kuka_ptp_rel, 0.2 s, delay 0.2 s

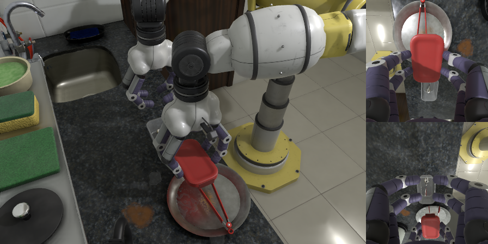R joints 110 6 -102 64 -69 90 70, 804 -7 990, 2 -1 -100, -97 25 -2, 32, tips 30 -29 210, 29 28 210, -29 28 210, -29 -29 211. L joints 120 19 -124 68 -60 83 25, 858 262 976, 2 8 -100, 97 -22 0, 91, tips 29 58 234, 29 -59 234, -29 -58 234, -29 58 234. Torso joints 520. Camera 1198 647 1663, -43 -54 -72, -78 62 0

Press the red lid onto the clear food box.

R: PTP_REL {A1 1.05, A2 5.22, A3 0.21, A4 5.68, A5 -0.11, A6 0.23, A7 0.49}
R: GRIP(31.8)
L: PTP_REL {A1 -0.23, A2 -4.04, A3 0.52, A4 -1.17, A5 -0.42, A6 0.89, A7 2.57}
L: GRIP(76.4)
